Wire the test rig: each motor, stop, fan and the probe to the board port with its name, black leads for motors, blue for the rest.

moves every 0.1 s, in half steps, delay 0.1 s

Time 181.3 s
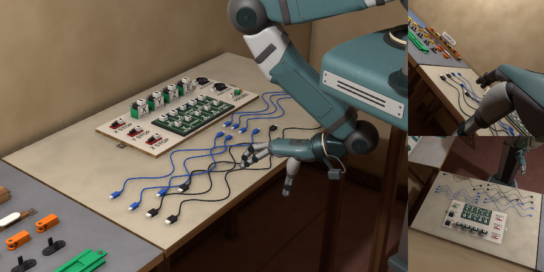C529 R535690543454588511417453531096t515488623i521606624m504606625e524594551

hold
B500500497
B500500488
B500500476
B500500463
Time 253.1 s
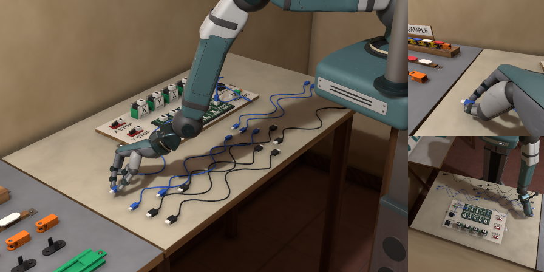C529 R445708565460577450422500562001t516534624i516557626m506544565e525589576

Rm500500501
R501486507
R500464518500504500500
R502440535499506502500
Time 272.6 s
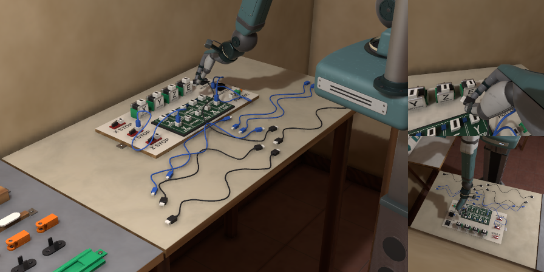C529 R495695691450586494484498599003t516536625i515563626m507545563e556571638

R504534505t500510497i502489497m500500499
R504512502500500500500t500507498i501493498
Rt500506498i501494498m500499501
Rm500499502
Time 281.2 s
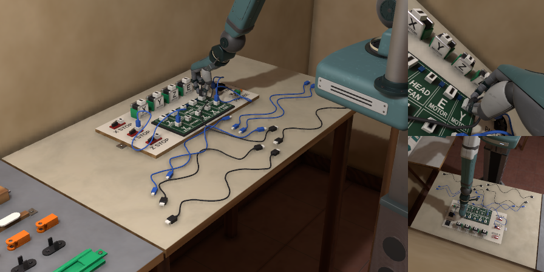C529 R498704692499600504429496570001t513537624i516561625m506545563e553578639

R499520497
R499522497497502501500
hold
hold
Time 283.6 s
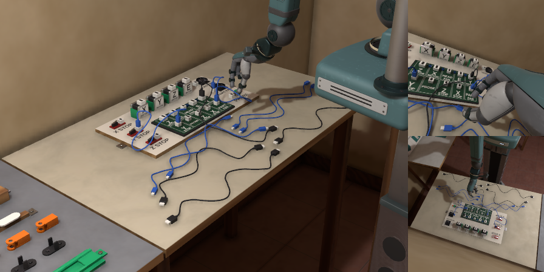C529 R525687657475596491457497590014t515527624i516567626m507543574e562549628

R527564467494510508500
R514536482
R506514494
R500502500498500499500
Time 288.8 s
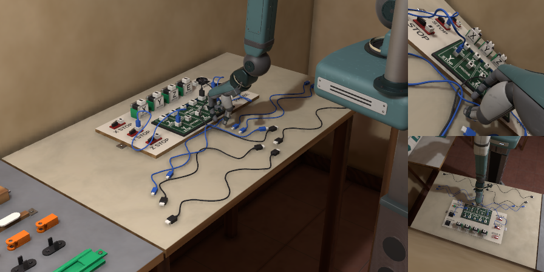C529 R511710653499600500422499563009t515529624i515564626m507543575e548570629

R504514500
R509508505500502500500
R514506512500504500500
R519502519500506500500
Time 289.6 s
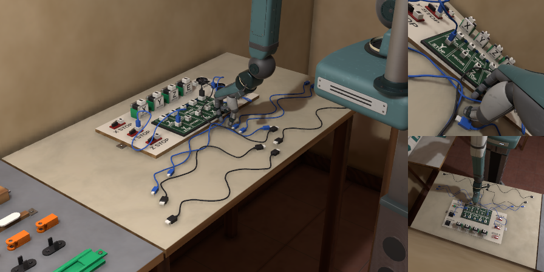C529 R516712658499600500426499568009t515529624i515564626m507543575e550573633

R515500519500506500500
R514502516500504500500
R513502514500504500500
R509500509
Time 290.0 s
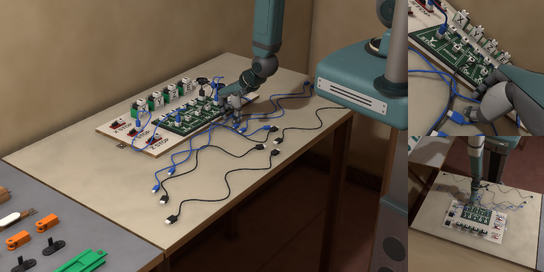C529 R519713662499600500429499570009t515529624i515564626m507543575e552573635

hold
hold
hold
hold
R499496502
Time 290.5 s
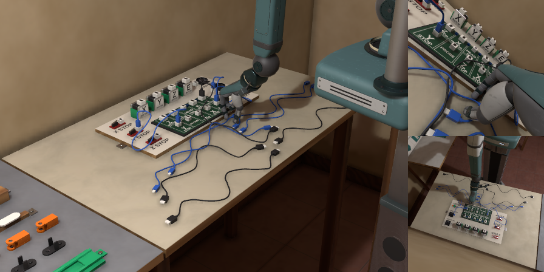C529 R520712662499600500429499571009t515529624i515565626m507543575e552573636

R499490502
R499480502
R501474503499502502500
R511478513495512504500
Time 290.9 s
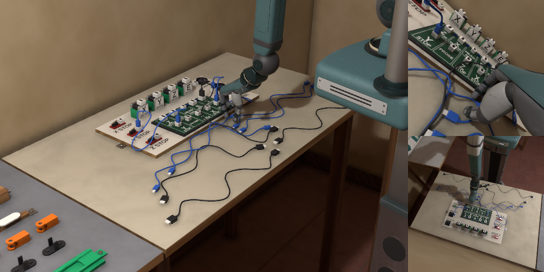C529 R520711663499600500429499571009t515529624i515565626m507543575e553571635

R524486527493524510500
R530492537492530511500
R529498536492530511500
R518500521494518506500
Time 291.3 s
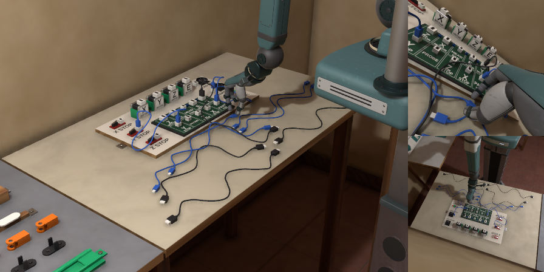C529 R523707667493600497440499580009t515529624i515565626m507543575e557568637

R509500509
R503500504500502500500
hold
hold
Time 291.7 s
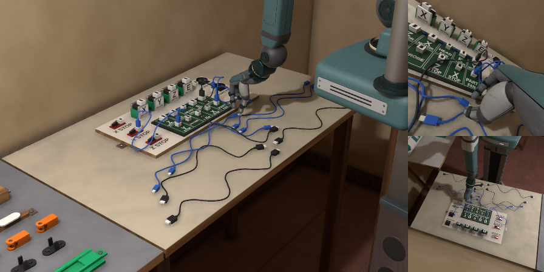C529 R525707670490599495447499585009t515529624i515565626m507543575e558569639

R493502496501496498500i500499500
R485506494501494498500t501506499i501493498m500500499
R485512494501494498500t500502501i500498500
R490516497t501508498i501492497m500500498
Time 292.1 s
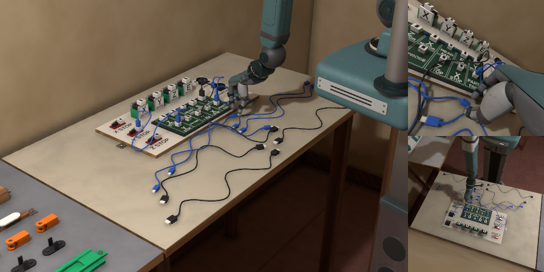C529 R524708669491599495445499584008t515530624i516563625m507543575e558569639

R496516500t499498501i499502501m499500500
R498514499t499499501m500500501
R501510498t499497501
R502508496
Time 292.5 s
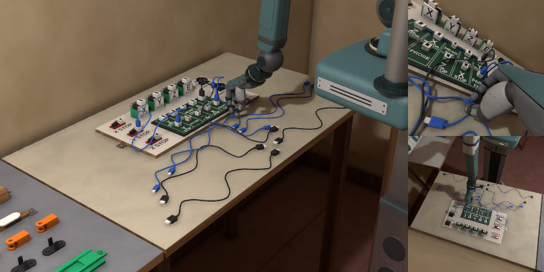C529 R523711669491599495444499583004t515533624i516561625m506543574e556572639

R503506495
R503508495
R502510496
R501510498
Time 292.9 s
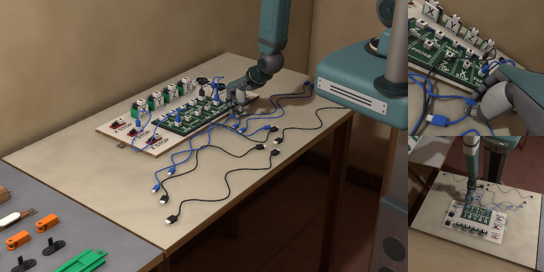C529 R523712668491599495444499583006t515532624i515562626m507543575e556573639

R500504500
hold
hold
Rt500499500
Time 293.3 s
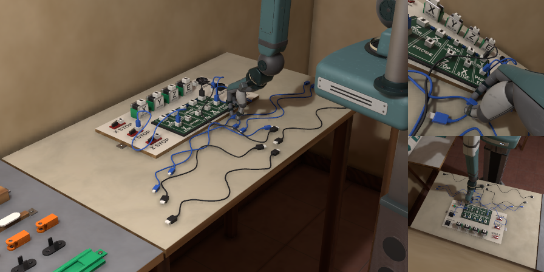C529 R523713668491599495444499583006t515532624i515562626m507543575e556574639

hold
Rt500504500i500495500
Ri501495500
Ri501494500
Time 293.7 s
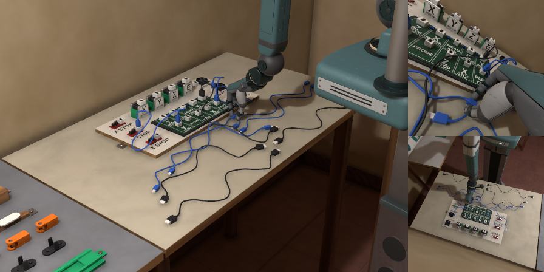C529 R523713668491599495444499583005t515532624i515562626m507543575e556574639

Rt500505500i500495500
Rt500504499i500496499
Rt501509497i502491497m500500498
Rt501515496i502486495m500500497
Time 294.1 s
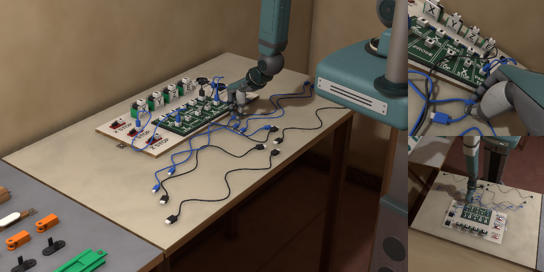C529 R523713668491599495444499583002t515533625i516558626m507543575e556574639

Rt501516495i502486495
Rm500500497
Rm500500497
R499500502m500500497
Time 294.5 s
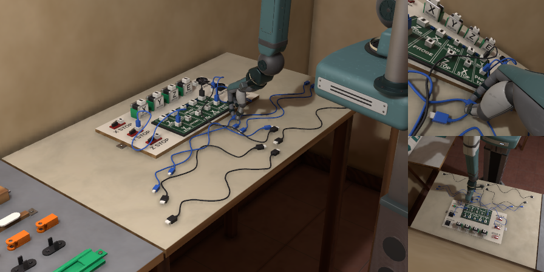C529 R523713668491599495444500583001t515533625i516556626m507543571e556574639

R499496502m500500497
R499486502
R500470500m500500497
R501470498
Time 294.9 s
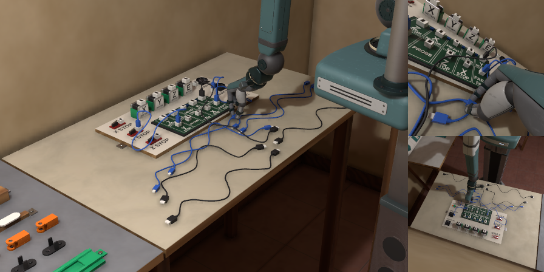C529 R523712668491599495444499583001t515534625i516556626m507543568e556573639

R500482500m500500497
hold
hold
Rm500501498
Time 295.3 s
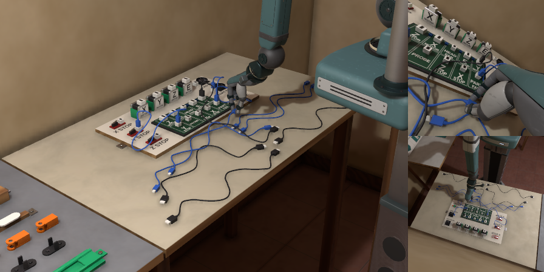C529 R523708668491599495444499583001t514534625i516556626m507544565e557569638

R494494499503496499500
R487484500506488497500
R477472497511478492500
R471462496515472490500
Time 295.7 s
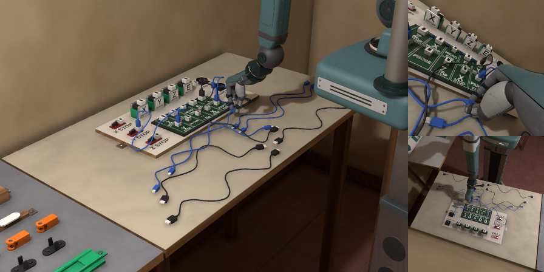C529 R522706668492600497441498581001t514534625i516556626m507545563e557568637

R465460497517468489500
R463466496519468490500
R462472495519468490500
R463480494519468490500
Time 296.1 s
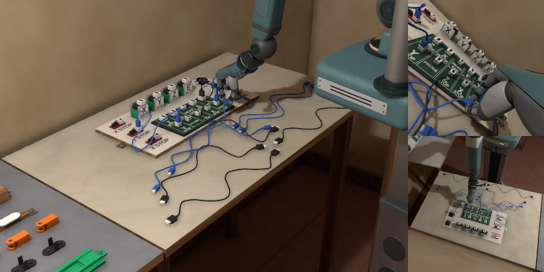C529 R516699668499600507425494566001t514534625i516556626m507545563e556562633

R463484494521468491500
R463490494521468491500
R462494495521468491500
R464496495521470491500
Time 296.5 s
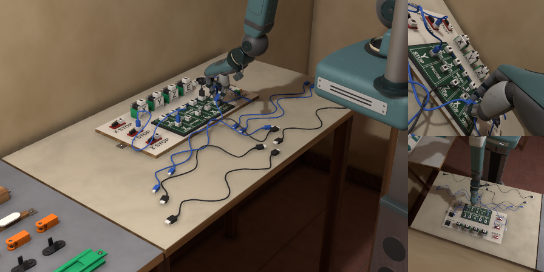C529 R509695667503598522412492546001t514534625i516556626m507545563e553561629

R464498495521470491500
R464500495522468489500
R463506494522468489500
R463512494523470492500
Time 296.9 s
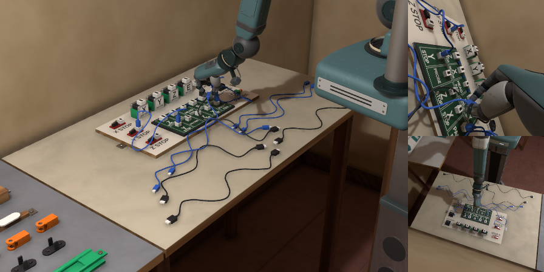C529 R501695667503593537403494525001t514534625i516556626m507545563e550563627

R469522495520474492500
R477534497514480494500
R487540500509488496500
R494536503504496500500
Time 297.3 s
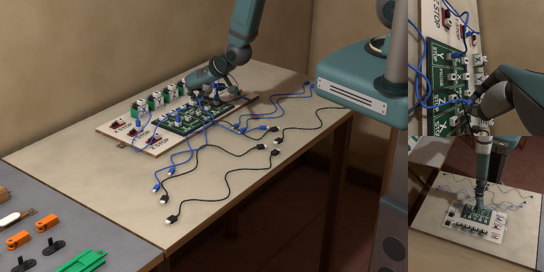C529 R495699667501587550400498506001t514534625i516556626m507545563e546568626

R499528506
R501522507
R502518505
R501516503
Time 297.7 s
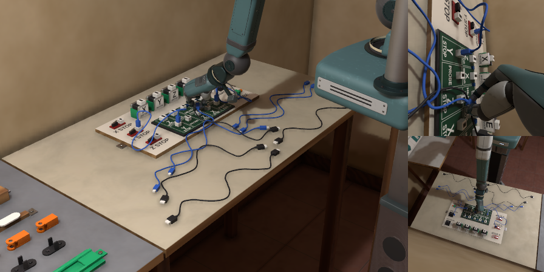C529 R494705668500585552400498504001t514534625i516556626m507545563e544575627

R500516500
R500514500
R502510501
R503506499
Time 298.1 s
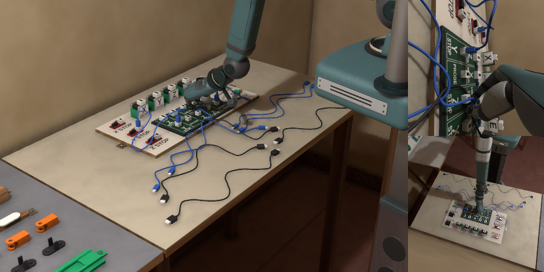C529 R494708668500585552400498504001t512535624i516556626m507545563e544577628

R503498499
R503488499498500499500
R504478497495506502500
R505472496487514507500
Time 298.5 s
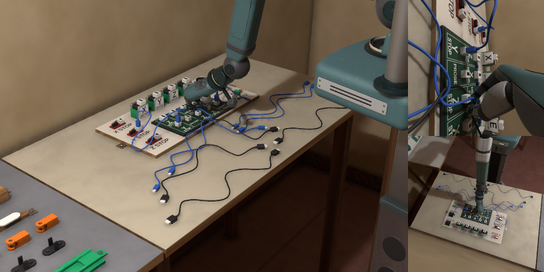C529 R494707668501586552400498504001t512535624i516556626m507545563e544577628

R508474493481520510500
R507476495479524514500
R505482496478526516500
R500486496478526516500
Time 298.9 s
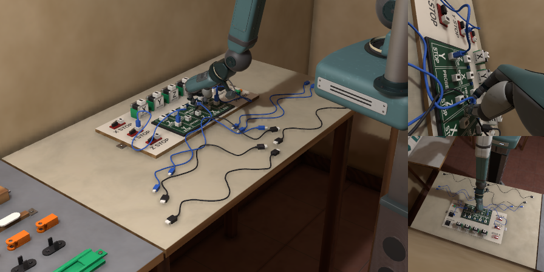C529 R496702667501591542402493517001t513535624i516556626m507545563e546571627

R498492495480524516500
R497494496480524516500
R497496496480524516500
R496496495481526519500
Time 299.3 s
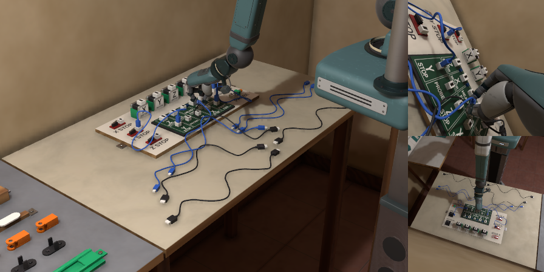C529 R495700665496596528408486536001t513535624i516556626m507545563e547569627

R496498495482524520500
R496500495482524520500
R498502495482522520500
R498502495485520519500
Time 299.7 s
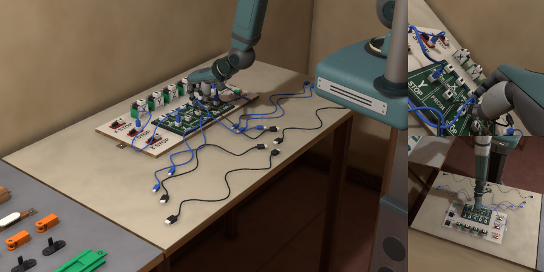C529 R494700664487598517418480554001t513535624i516556626m507545563e547570627

R500500496488516514500
hold
R500500500499502502500
hold
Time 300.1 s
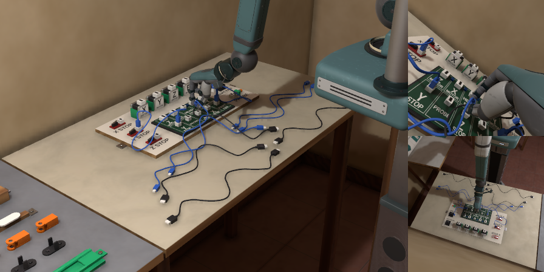C529 R493700663479597510427477564001t513535624i516556626m507545563e546571628

hold
hold
R504504505495506504500t504516495i503485494
R508508506491512509500
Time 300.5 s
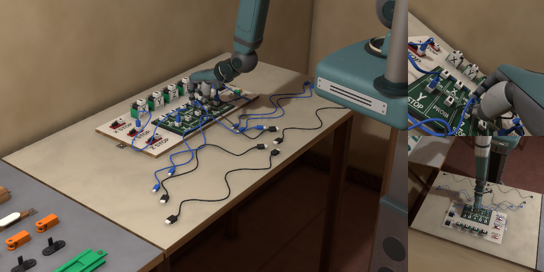C529 R493700663479597511427477564001t513535624i516556626m507545563e546571628

R502510501
R494510494496502503500
R487510491
R490510490500498500500
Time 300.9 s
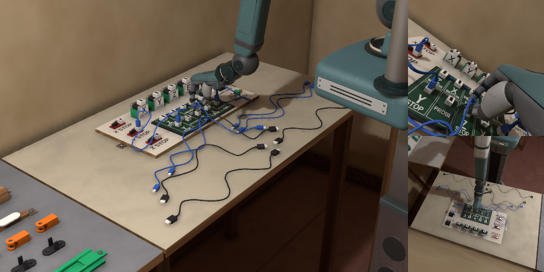C529 R493702663475597508431477569001t513535624i517556626m507545563e546573628

R498508490
R507504490
R504502497
R494502506
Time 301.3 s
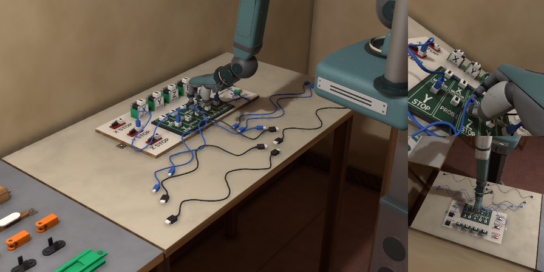C529 R493703661475597507430477568000t512535624i517556626m507545563e545574628

R500502504
R507502499
R504502500
R496504507t506516495
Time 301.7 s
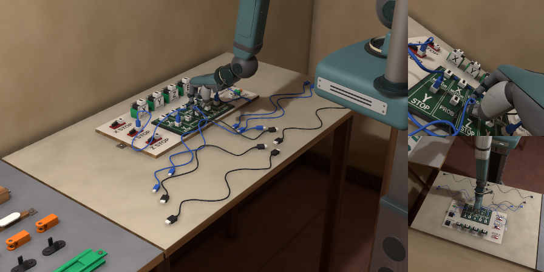C529 R493703661475597508430477568000t512535624i517556626m507545563e545574628

R500502504
R506500497
R506502497
R501502503
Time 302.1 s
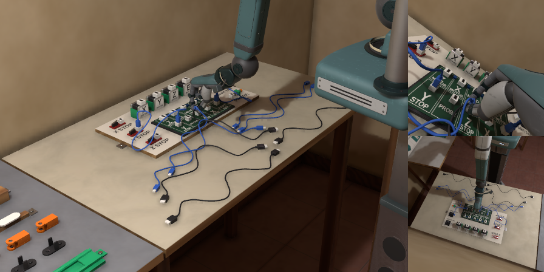C529 R494704662475597508431477568001t513535624i517556626m507545563e545574628

R499500506496502495500
R502498508491502491500
R503496511490502488500
R503496511490502488500
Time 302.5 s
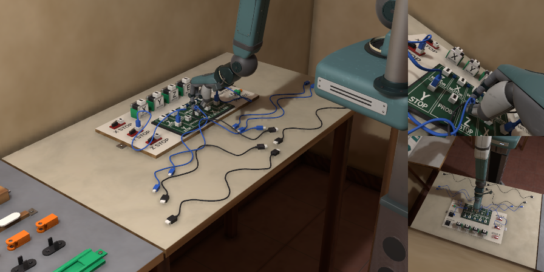C529 R494704663478597505431481569001t513535624i517556626m507545563e546573629

R503498511490502488500
R505498512490502488500
R507500513490502488500
R508502511492502489500t502516495
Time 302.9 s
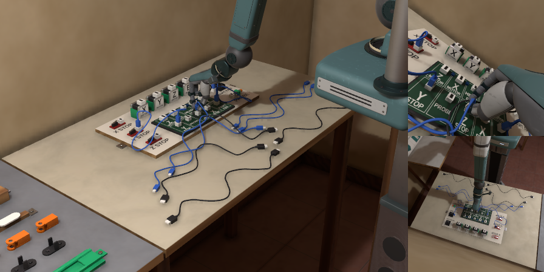C529 R494703664486599499430491571001t515534625i517556626m507545563e547571629

R508502511497496489500
R509504509503492490500
R508506506498502499500
R504508505492514507500
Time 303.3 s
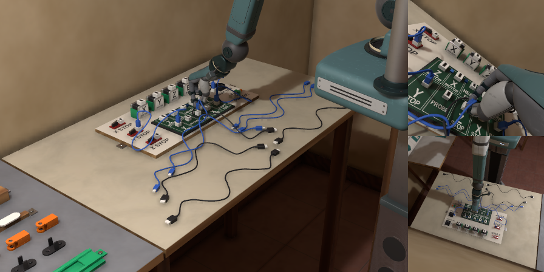C529 R495702666493600497428497570001t515534625i517556626m507545563e548570629

R501508503495510504500
R499508502501498498500
hold
R501508503
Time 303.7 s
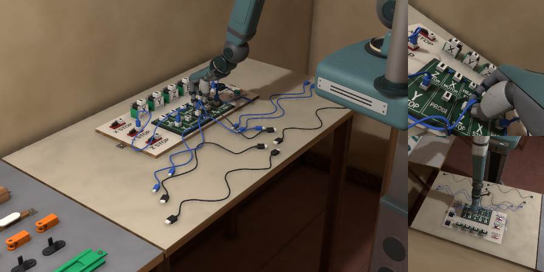C529 R495703666491599495432497573001t515534625i517556625m507545563e548570629

hold
hold
R502508501500502500500t502521493i502482493
R502508501499502502500t504533485i505470484m500500501
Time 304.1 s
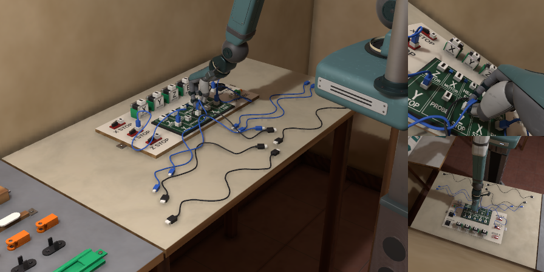C529 R495703666491599495431498572001t515534625i517555625m507545563e548570629

R500510500501498498500t505543477i507461475
R499514502502496496500t506543476i508461474
R503516504499502502500m500500499
R505518503494510506500
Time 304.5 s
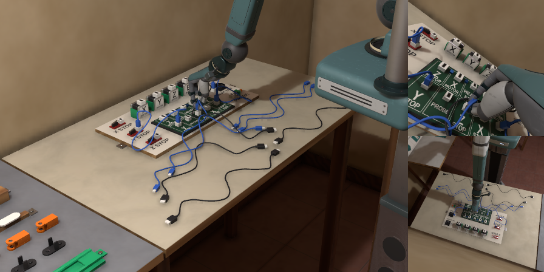C529 R494703665491600495430498572000t514535625i517555625m507545564e548571629

R504518502497504501500
R502520501503492495500
R503522499503492495500
R504524500500502500500
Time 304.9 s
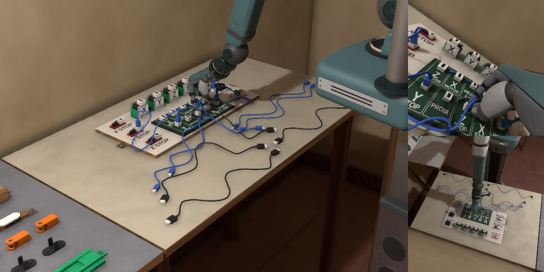C529 R494704665490599495431497573000t514535624i516555625m507545563e547571629

R505518503
hold
hold
R502510501504492493500t507542478i509461475
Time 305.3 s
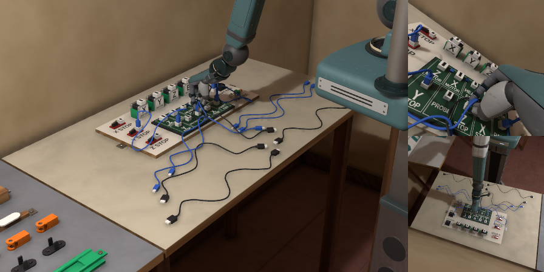C529 R494705666490599495432497573000t514535624i516555625m507545563e547572630

R500502500507484490500t505532485i506471484m500500502
R500496500506486492500t502512495i501491495m500499504
R502490501t501496500i499507500m499499509
R504474502t501494500i499509500m499499506
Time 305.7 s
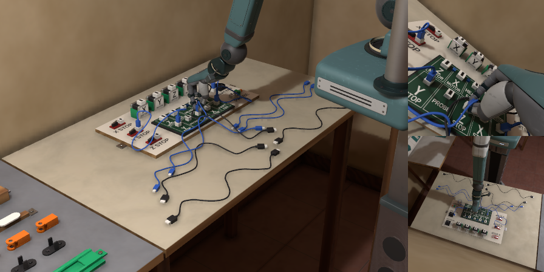C529 R494704665495600497427498568000t514535624i516556625m507544565e547571629

R501456503t501494500i499509500
R499440497500498500500t500495500i499506500m500500502
R498430490t500498500i500502500m500500502
R495414475500496500500m500500502
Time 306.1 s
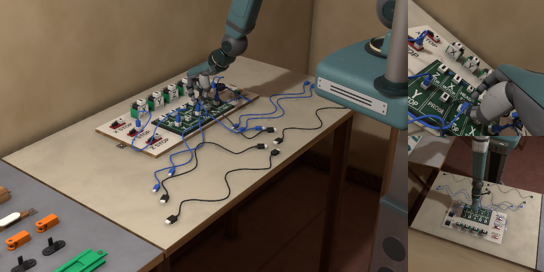C529 R495697666495600498426498567010t515529624i515565625m506543571e549565628

R493412458499494502500t500501500i500499500m500500502
R487434430497490501500m500500502
R484464406496488500500
R480486392495484502500
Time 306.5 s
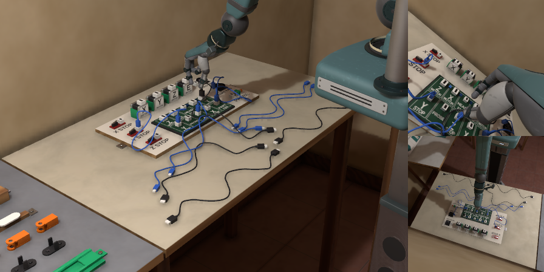C529 R493681657494600497423497564010t515529624i515565625m506543573e553551620

R480496389496484503500
R479500387496482503500
R480504385495482502500
R479514387495482502500
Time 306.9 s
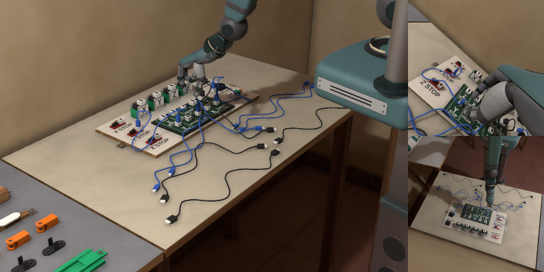C529 R490679635493600494417498555010t515529624i515565625m506543574e551547609

R480528389495482502500
R481548399496484500500
R484566407496484500500
R485578417497486501500
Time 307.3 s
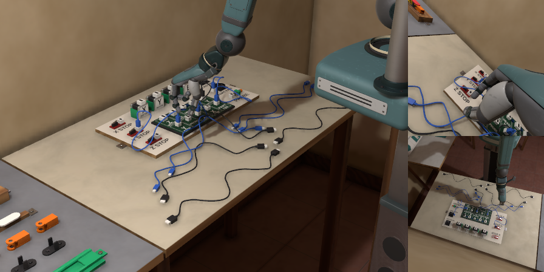C529 R486684614494599490411499545010t515529624i515565625m506543574e544549600

R487580423496488503500
R489570435497490501500
R491556450497492501500
R495532470
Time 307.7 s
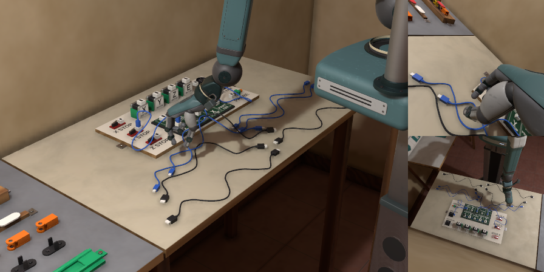C529 R483700599495599488407499536010t515529624i515565625m506543574e535562594

hold
hold
hold
hold
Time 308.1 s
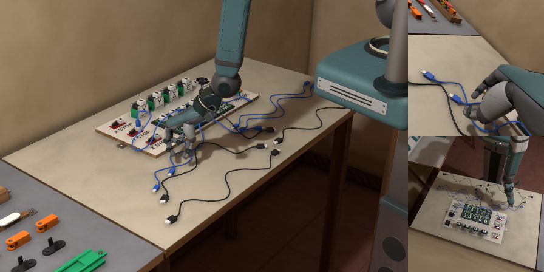C529 R483704595494599487406499535010t515529624i515565625m506543574e533566592

R494504494500498500500
R488508489
R482512483500496500500
R480518482
